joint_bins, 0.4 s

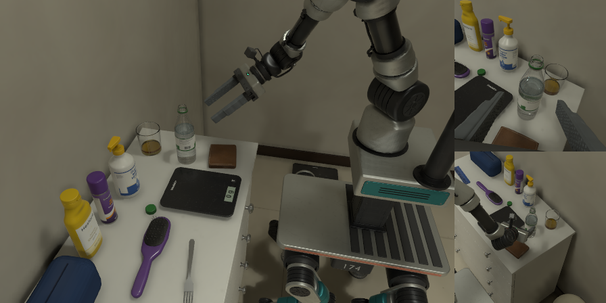R joints -35 27 -58 137 115 58 43, 529 3 189, 73 36 -58, 45 -89 0, 88. Torso joints 195. Camera 311 866 772, 15 -75 -65, -98 -20 1

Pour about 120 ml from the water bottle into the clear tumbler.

137 175 156 97 166 135 130 175 128
